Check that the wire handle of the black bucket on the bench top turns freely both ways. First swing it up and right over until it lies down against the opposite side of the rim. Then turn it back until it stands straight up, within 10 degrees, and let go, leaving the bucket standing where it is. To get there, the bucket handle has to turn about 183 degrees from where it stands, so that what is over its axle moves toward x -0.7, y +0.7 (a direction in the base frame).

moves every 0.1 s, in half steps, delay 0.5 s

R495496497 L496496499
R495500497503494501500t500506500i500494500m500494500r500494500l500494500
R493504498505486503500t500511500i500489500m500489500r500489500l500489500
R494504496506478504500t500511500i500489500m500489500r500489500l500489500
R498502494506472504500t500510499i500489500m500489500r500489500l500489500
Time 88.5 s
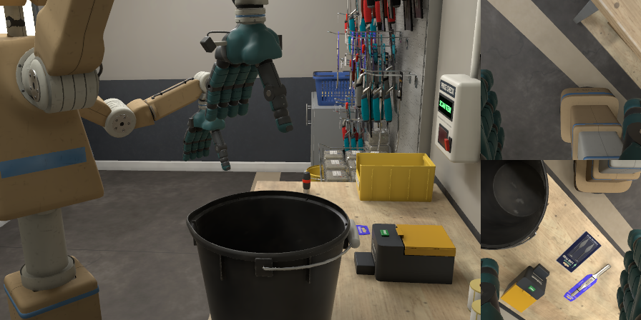C516 R505546501501600500439501579156t500404681i543593684m514593684r486593684l457593684e455454438 L470620668501600500560499420156t500597680i543407683m514407683r486407683l457407683e399572627

R501500491506468504500t500509499i500489500m500489500r500489500l500489500
R503500489504464505500t500510499i500489499m500489499r500489499l500489499
R502500487504460505500t500510499i500490499m500490499r500490499l500490499
R504500486504458505500t500510500i500489500m500489500r500489500l500489500
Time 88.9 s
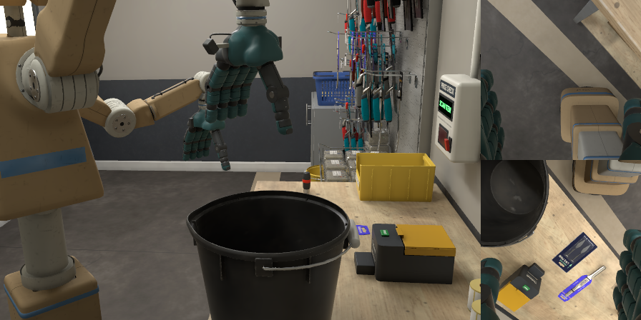C516 R505547501499600502434498575148t500411682i543585684m514585684r486585684l457585684e456456437 L470620668500600500560499420156t500597680i543407683m514407683r486407683l457407683e399572627

R506500485504458505500t500511500i500488500m500488500r500488500l500488500
R506502481504458505500t500511500i500488500m500488500r500488500l500488500
R506502481506456504500t500511500i500488500m500488500r500488500l500488500
R508502480506454504500t500511500i500488500m500488500r500488500l500488500
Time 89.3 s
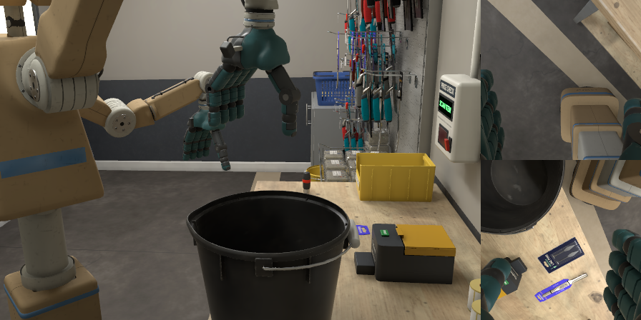C516 R507548500494600505416492554124t500422681i543572684m514572684r486572684l457572684e459460433 L470620668500600500560499420156t500597680i543407683m514407683r486407683l457407683e399572627

R509504476506454504500t500511500i500488500m500488500r500488500l500488500
R509506476506454504500t500511500i500489500m500489500r500489500l500489500
R511506475508454504500t500511500i500495500m500495500r500495500l500495500
R511506475508454506500t500511500i500496500m500496500r500496500l500496500
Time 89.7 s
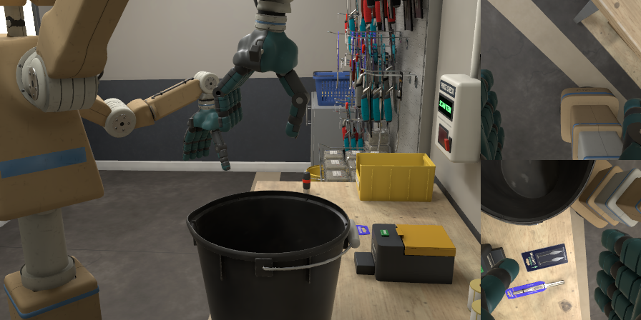C516 R509549497487599506404486523099t500433681i543558683m514558683r486558683l457558683e462462433 L470620668500600500560499420156t500597680i543407683m514407683r486407683l457407683e399572627

R512506473508454506500t500503500
R514506472508454504500t500509498i500494499m500494499r500494499l500494499
R514508472509454503500t500504500i500499500m500499500r500499500l500499500
R513508470509454503500t500506499i500498500m500498500r500498500l500498500
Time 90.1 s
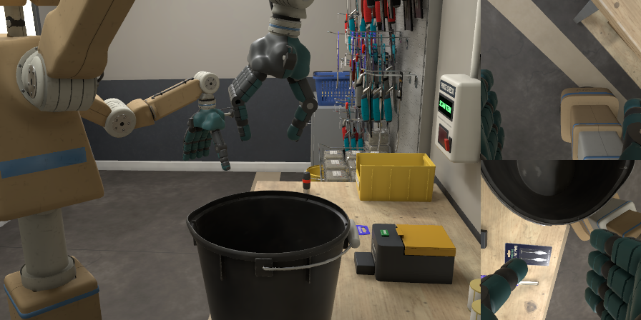C516 R512551492481598505403482487075t500444681i543545684m514545684r486545684l457545684e465463434 L470620668500600500560499420156t500597680i543407683m514407683r486407683l457407683e399572627

R513508470509454503500t500501500i500502500m500502500r500502500l500502500
R515508470511454503500
R515506470511456503500
R516506467511456503500
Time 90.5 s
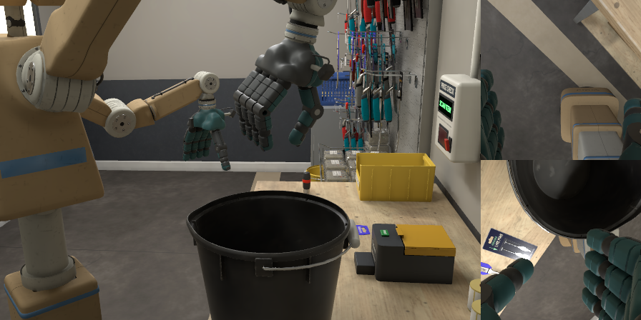C516 R517553487475597504415480452063t500452680i543541683m514541683r486541683l457541683e468464436 L470620668501600500560499420156t500597680i543407683m514407683r486407683l457407683e399572627

R516506467511454503500
R516506467511454503500
R517504469513454500500
R519502468513454500500
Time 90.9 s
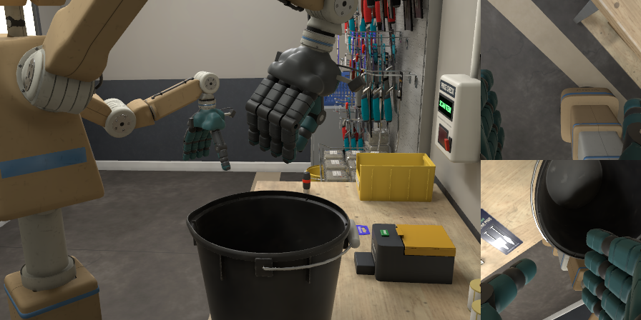C516 R521556481471596503438484423061t500455680i543542683m514542683r486542683l457542683e471466438 L470620668501600500560499420156t500597680i543407683m514407683r486407683l457407683e399572627

R521500468513454500500
R521500470513456500500
R521500470514456497500
R520502470514454497500
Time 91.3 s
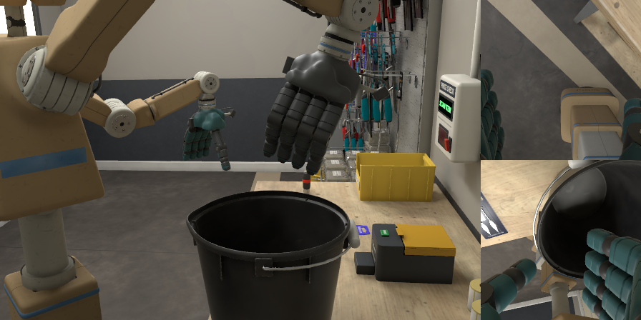C516 R526559474467595501469491405062t500455680i543542683m514542683r486542683l457542683e474467442 L470620668500600500560499420156t500597680i543407683m514407683r486407683l457407683e399572627

R517504469514454497500
R517508469515456499500
R515512470515458499500
R513514470514458497500
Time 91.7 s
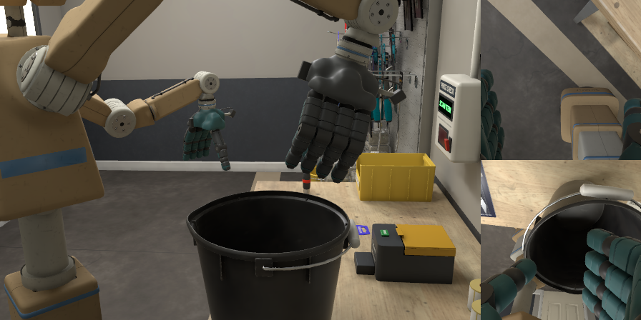C516 R533560467467594500504501400062t500455680i543542683m514542683r486542683l457542683e477469445 L470620668501600500560499420156t500597680i543407683m514407683r486407683l457407683e399572627

R511512471514458497500
R509512472514458497500
R508512474514458497500
R506512475513460500500 L496498499
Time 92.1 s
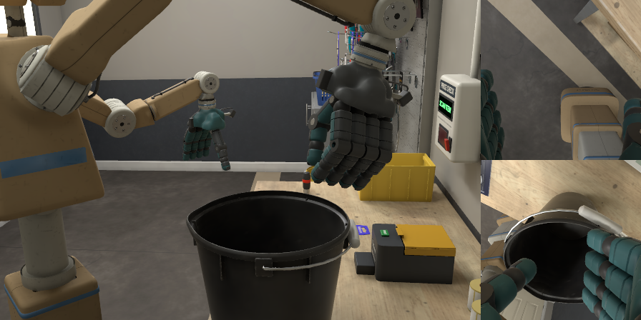C516 R538562460467594500538513408062t500455680i543542683m514542683r486542683l457542683e480472447 L470620668501600500560499420156t500597680i543407683m514407683r486407683l457407683e399572627

R503512478512462498500
R502510480512464498500
R499508484512466498500
R497506486510468499500
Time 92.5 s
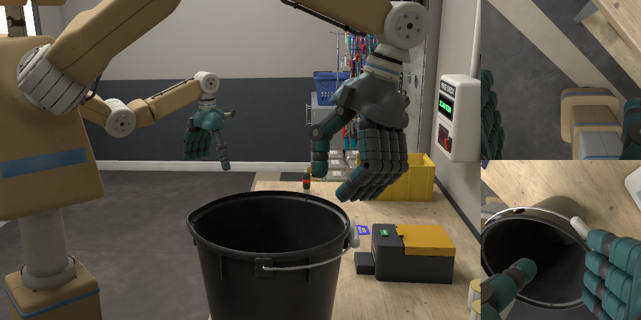C516 R542566454468595500565522428062t500455680i543542683m514542683r486542683l457542683e483475448 L470620668500600500560499420156t500597680i543407683m514407683r486407683l457407683e399572627

R499504490508474499500
R498502494508478497500
R495500497506486498500
hold
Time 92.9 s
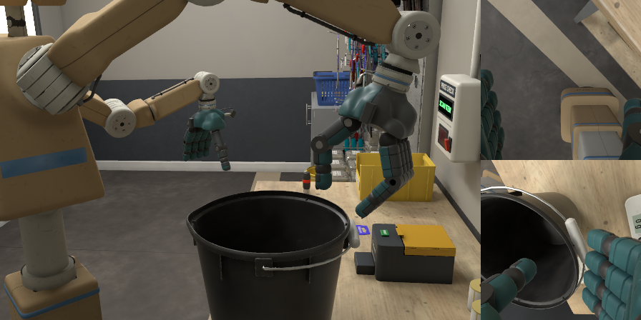C516 R545570449468595500583528453062t500455680i543542683m514542683r486542683l457542683e486478449 L470620668500600500560499420156t500597680i543407683m514407683r486407683l457407683e399572627

hold
hold
hold
hold
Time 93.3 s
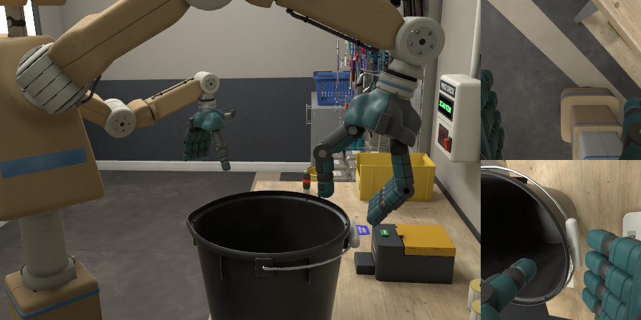C516 R546572447469595501591530472062t500455680i543542683m514542683r486542683l457542683e487480449 L470620668500600500560499420156t500597680i543407683m514407683r486407683l457407683e399572627

R491492499
R487490498
R485490499
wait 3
R487510498496498499500
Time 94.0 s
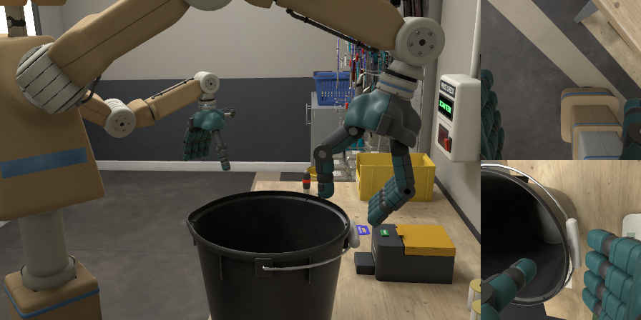C516 R546572447469595501591530473062t500455680i543542683m514542683r486542683l457542683e487480449 L470620668500600500560499420156t500597680i543407683m514407683r486407683l457407683e399572627

R481526494492494501500
R482532496489492499500
R485536501491490497500
R485556501496490493500
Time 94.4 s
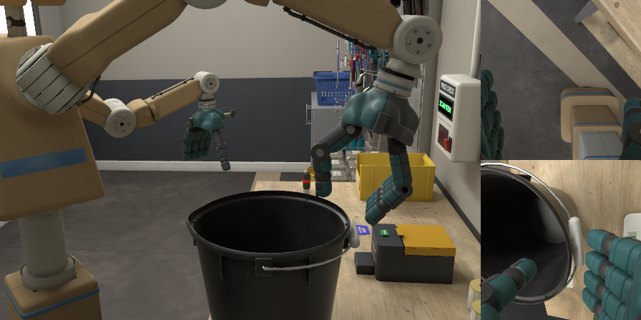C516 R545571447469595501591530473062t500455680i543542683m514542683r486542683l457542683e486480448 L469620668500600500560499420156t500597680i543407683m514407683r486407683l457407683e399572627

R482570496501490491500
R478554497501488496500
R473526503499486498500
R478506503497486499500
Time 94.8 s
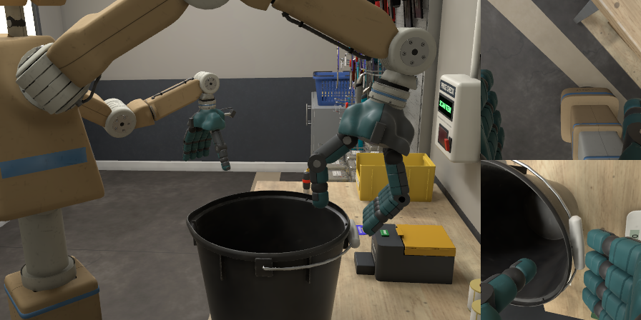C516 R543577446469595495592529475062t500455680i543542683m514542683r486542683l457542683e486480449 L470620668500600500560499420156t500597680i543407683m514407683r486407683l457407683e399572627

R482496498495484497500
R489490497495486497500
R494486500497488497500
R496478499497490497500
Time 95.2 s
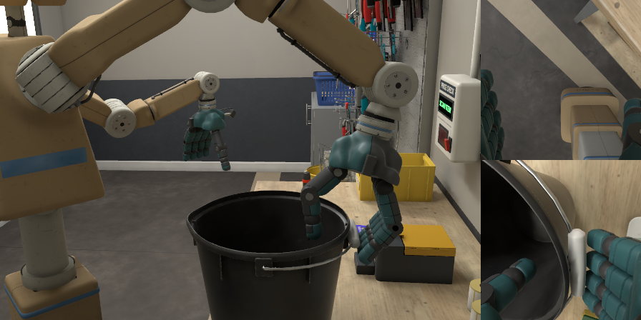C516 R541590446472596491595526482062t500455680i543542683m514542683r486542683l457542683e488481450 L470620668500600500560499420156t500597680i543407683m514407683r486407683l457407683e399572627

R497468497497490497500
R497456497494492496500
R497446499492494496500
R496436501491494497500
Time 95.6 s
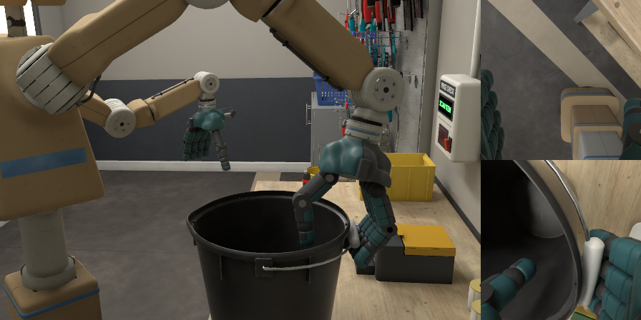C516 R538592446475596485597524493062t500455680i543542683m514542683r486542683l457542683e486479449 L469620668500600500560499420156t500597680i543407683m514407683r486407683l457407683e399572627

R492432503487492498500
R485428505482494498500
R477424508480498496500
R467422509477502495500
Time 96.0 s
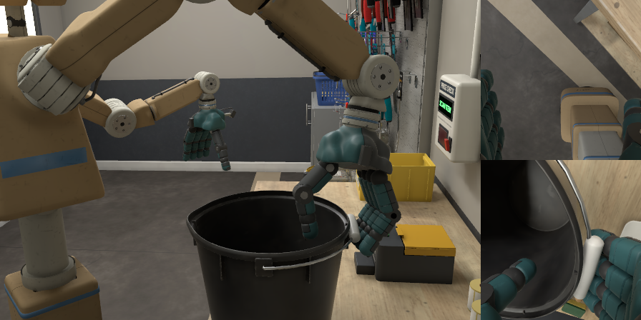C516 R539586446479596480598521499062t500455680i543542683m514542683r486542683l457542683e483477445 L470620668500600500560499420156t500597680i543407683m514407683r486407683l457407683e399572627

R459426510477506493500
R449428513476510491500
R442434515475514489500
R434442518475516487500
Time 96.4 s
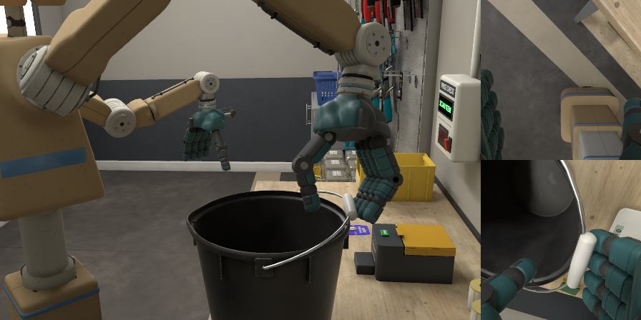C516 R539572447483594470598518502062t500455680i543542683m514542683r486542683l457542683e478472443 L470620668500600500560499420156t500597680i543407683m514407683r486407683l457407683e399572627

R427450522478514486500
R424464525484512484500
R422478526489512485500
R424492524492512484500
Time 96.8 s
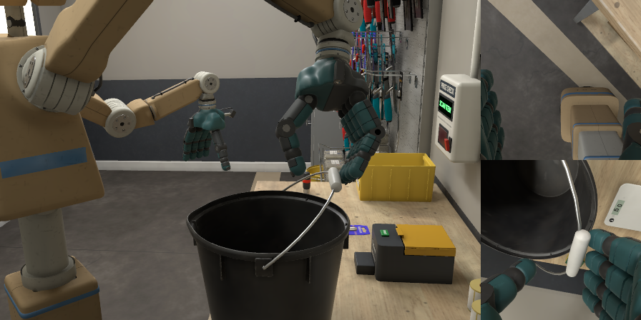C516 R532557449488588455599511496062t500455680i543542683m514542683r486542683l457542683e472466440 L470620668500600500560499420156t500597680i543407683m514407683r486407683l457407683e399572627

R425502523497514484500
R427514520499514485500
R430522513501514485500
R442526505501516483500
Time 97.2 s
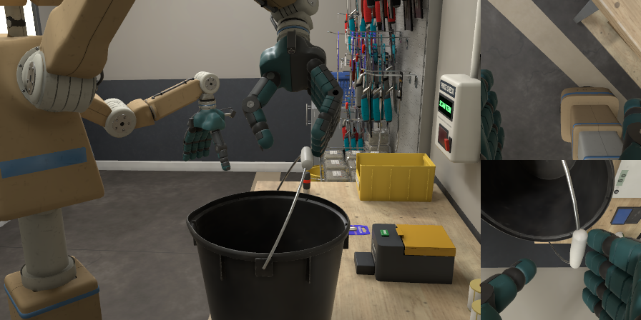C516 R519546455495581442599496485062t500455680i543542683m514542683r486542683l457542683e465460439 L470620668500600500560499420156t500597680i543407683m514407683r486407683l457407683e399572627

R454530496499516484500
R460536492499514492500
R460542492500510500500
R462546494504508507500
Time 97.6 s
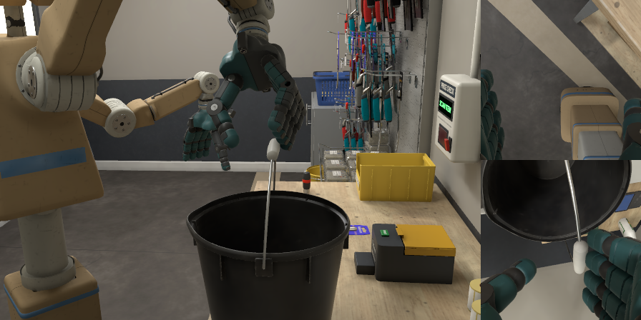C516 R504547460501579439596481477062t500455680i543542683m514542683r486542683l457542683e460456440 L469620668500600500560499420156t500597680i543407683m514407683r486407683l457407683e399572627

R465544495506506511500
R472540497506504511500
R478532497506502511500
R485522499505502509500
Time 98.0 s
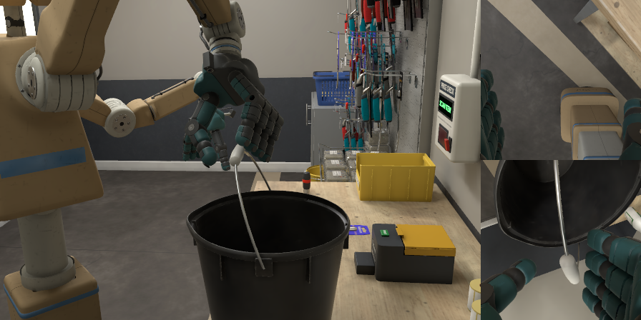C516 R494554460504578437590469468062t500455680i543542683m514542683r486542683l457542683e459455440 L470620668500600500560499420156t500597680i543407683m514407683r486407683l457407683e399572627

R489514497504500507500
R493504498503500503500t500501500
Rt500501501
R495496497
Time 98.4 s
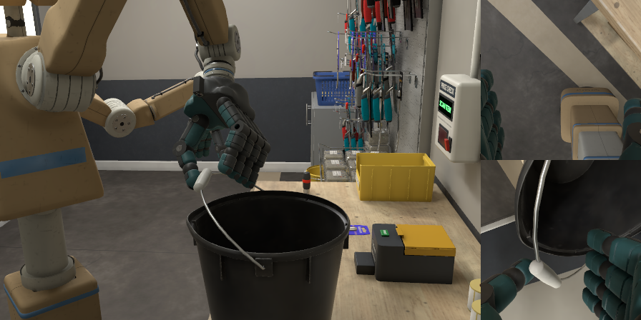C516 R487565460496579439590476463062t500454680i543542683m514542683r486542683l457542683e463457443 L470620668500600500560499420156t500597680i543407683m514407683r486407683l457407683e399572627

hold
hold
R495502497501500502500
R492510496501500504500
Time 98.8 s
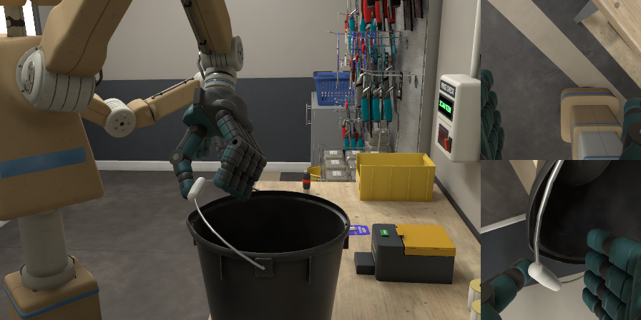C516 R485569460491581441591482462062t500454680i543542683m514542683r486542683l457542683e466459443 L470620668500600500560499420156t500597680i543407683m514407683r486407683l457407683e399572627

R489518497502502506500
R487526498504502507500
R485530499506502504500
R482536498508502504500t500501499
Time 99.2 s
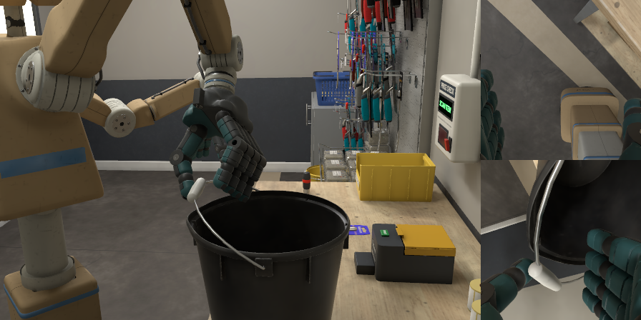C516 R485569460491581442591482462062t500454681i543542683m514542683r486542683l457542683e466459443 L469620668500600500560499420156t500597680i543407683m514407683r486407683l457407683e399572627

R486542496509502501500
R492548496510502499500t500501499
R495546497509500497500
R496540499509498495500
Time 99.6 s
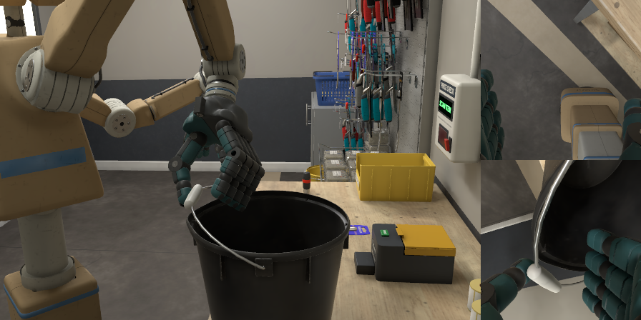C516 R483574460487581443591487461062t500454681i543542683m514542683r486542683l457542683e468459447 L470620668500600500560499420156t500597680i543407683m514407683r486407683l457407683e399572627

R496532501508496493500t500501500
R499526503508496493500
R499518503506498492500
R496512501506498492500t500499500
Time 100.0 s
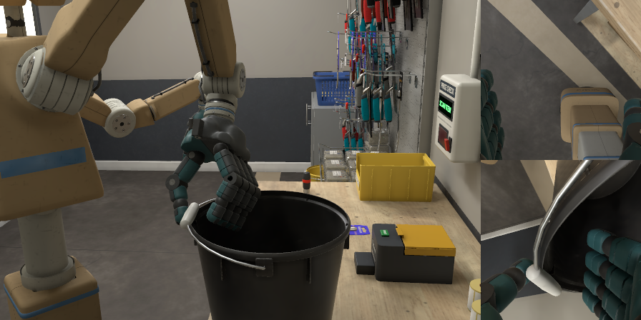C516 R481585460485584448590490459062t500454680i543542683m514542683r486542683l457542683e473463448 L470620668501600500560499420156t500597680i543407683m514407683r486407683l457407683e399572627

R494506502504496492500
R493504498502498493500
R495500497503498495500
hold
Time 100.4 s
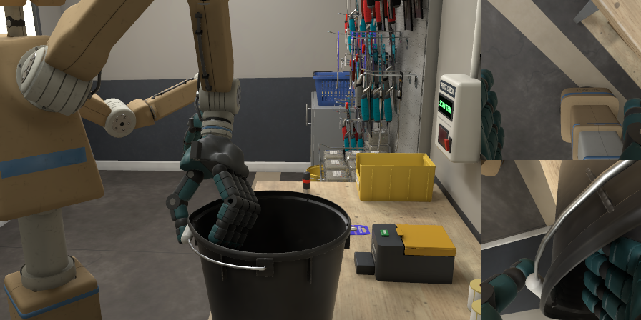C516 R482594461489587453591489460062t500455680i543542683m514542683r486542683l457542683e476465451 L470620668500600500560499420156t500597680i543407683m514407683r486407683l457407683e399572627

R497496497501500497500
hold
hold
hold
